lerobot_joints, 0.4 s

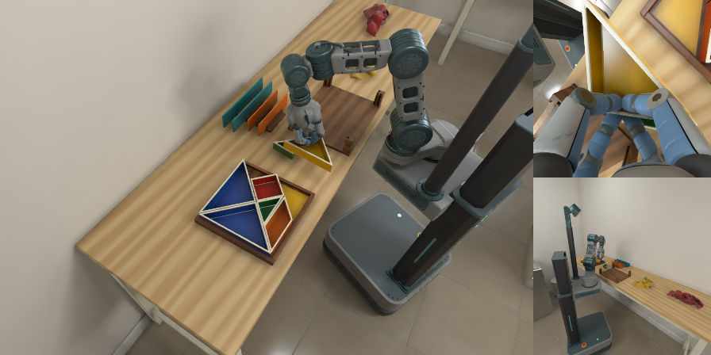R joints -77 27 14 96 -15 86 45, 278 414 142, -18 -19 -97, 92 32 -24, 6, tips 0 -12 156, 12 0 157, 0 13 157, -12 0 157. Torso joints 576. Base. Camera -267 990 963, 48 -36 -80, -58 -82 2
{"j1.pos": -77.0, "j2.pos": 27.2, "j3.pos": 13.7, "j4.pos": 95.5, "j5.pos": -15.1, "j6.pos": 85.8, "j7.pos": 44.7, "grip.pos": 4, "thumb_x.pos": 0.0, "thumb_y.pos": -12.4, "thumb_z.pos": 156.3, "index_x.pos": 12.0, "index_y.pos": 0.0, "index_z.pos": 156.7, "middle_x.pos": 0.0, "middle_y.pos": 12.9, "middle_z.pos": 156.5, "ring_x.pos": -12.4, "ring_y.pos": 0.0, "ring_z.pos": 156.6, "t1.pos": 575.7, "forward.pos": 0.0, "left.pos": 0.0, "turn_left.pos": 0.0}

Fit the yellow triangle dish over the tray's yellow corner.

{"j1.pos": -81.8, "j2.pos": 32.9, "j3.pos": 20.2, "j4.pos": 89.4, "j5.pos": -49.9, "j6.pos": 80.1, "j7.pos": 104.0, "grip.pos": 0, "thumb_x.pos": 0.0, "thumb_y.pos": 7.7, "thumb_z.pos": 144.3, "index_x.pos": -19.0, "index_y.pos": -1.0, "index_z.pos": 134.7, "middle_x.pos": 0.0, "middle_y.pos": -16.1, "middle_z.pos": 135.6, "ring_x.pos": 17.7, "ring_y.pos": -1.0, "ring_z.pos": 135.6, "t1.pos": 575.8, "forward.pos": 0.0, "left.pos": 0.0, "turn_left.pos": 0.0}
